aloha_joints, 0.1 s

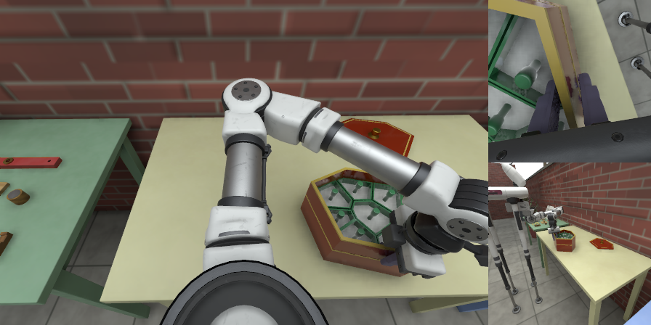R joints -5 98 85 136 84 90 -29, 401 -304 100, 7 -2 -100, -97 21 -7, 22. Torso joints 616. Base. Head 0 50. Camera 247 0 584, 65 0 -76, 0 -100 0
[-0.079, 1.705, 1.476, 2.370, 1.474, 1.571, -0.509, 0.20, 0.616, 0.000, 0.000, 0.000, 0.001, 0.869]

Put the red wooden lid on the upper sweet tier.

[-0.081, 1.711, 1.466, 2.377, 1.475, 1.572, -0.515, 0.40, 0.616, 0.000, 0.000, 0.000, 0.000, 0.869]
